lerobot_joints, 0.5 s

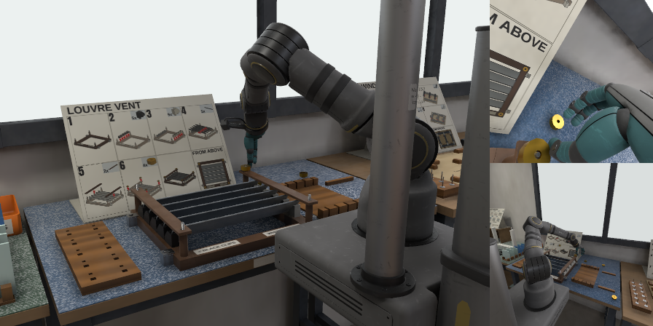R joints -53 52 -65 100 47 27 8, 577 -15 90, 0 0 -100, 83 -55 0, 31, tips 18 24 103, 20 67 105, 5 68 105. Torso joints 521. Base. Camera -467 625 421, 83 -49 -26, -51 -86 -1
{"j1.pos": -52.5, "j2.pos": 51.8, "j3.pos": -64.9, "j4.pos": 99.5, "j5.pos": 46.7, "j6.pos": 27.4, "j7.pos": 8.2, "grip.pos": 39, "thumb_x.pos": 17.7, "thumb_y.pos": 23.5, "thumb_z.pos": 103.1, "index_x.pos": 20.1, "index_y.pos": 67.3, "index_z.pos": 105.4, "middle_x.pos": 5.4, "middle_y.pos": 67.5, "middle_z.pos": 105.1, "t1.pos": 521.4, "forward.pos": 0.0, "left.pos": 0.0, "turn_left.pos": 0.0}

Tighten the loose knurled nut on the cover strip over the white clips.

{"j1.pos": -60.6, "j2.pos": 51.2, "j3.pos": -69.0, "j4.pos": 102.8, "j5.pos": 44.7, "j6.pos": 29.1, "j7.pos": 12.6, "grip.pos": 64, "thumb_x.pos": 7.9, "thumb_y.pos": 2.5, "thumb_z.pos": 104.2, "index_x.pos": 20.1, "index_y.pos": 67.0, "index_z.pos": 105.4, "middle_x.pos": 5.4, "middle_y.pos": 68.2, "middle_z.pos": 105.0, "t1.pos": 521.3, "forward.pos": 0.0, "left.pos": 0.1, "turn_left.pos": 0.0}
